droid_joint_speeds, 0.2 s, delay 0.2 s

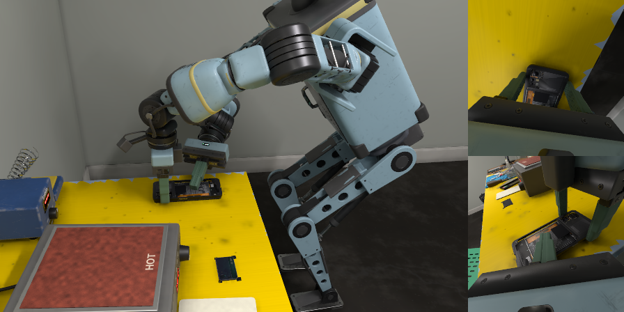R joints 97 -18 -88 66 -154 28 -141, 491 353 19, 36 84 -40, 92 -39 1, 0. L joints -26 136 36 90 114 -59 29, 564 360 18, 0 0 -100, 0 -100 0, 76. Torso joints 283. Camera 547 1238 608, -15 -85 -50, -99 15 3

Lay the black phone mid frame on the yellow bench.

[0.00, 0.01, 0.01, 0.02, -0.01, 0.01, 0.01, 1.00, 0.03, -0.01, 0.00, 0.02, 0.00, -0.01, 0.01, 0.40, 0.000]
